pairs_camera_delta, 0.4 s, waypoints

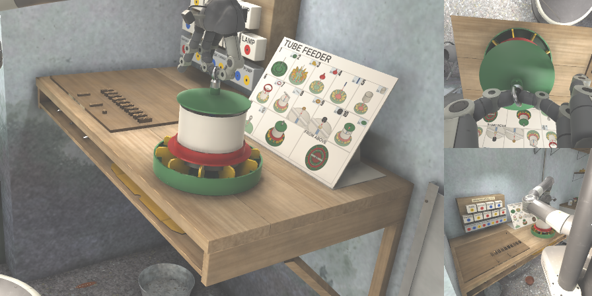R -12 -163 1266, -9 92 39, -57 -37 73, 4, tips 0 -16 158, 30 102 174, 0 11 163, -30 95 176. Camera 1433, 10 -91 -40

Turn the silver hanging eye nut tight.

position x=-1 y=+1 z=-2 rotation rx=+0.7 ry=-4.5 rz=-1.6 grip=+3 thumb thumb_x=+0 thumb_y=-2 thumb_z=+0 index index_x=+0 index_y=+2 index_z=-1 middle middle_x=+0 middle_y=+1 middle_z=+0 ring ring_x=+0 ring_y=+0 ring_z=+0
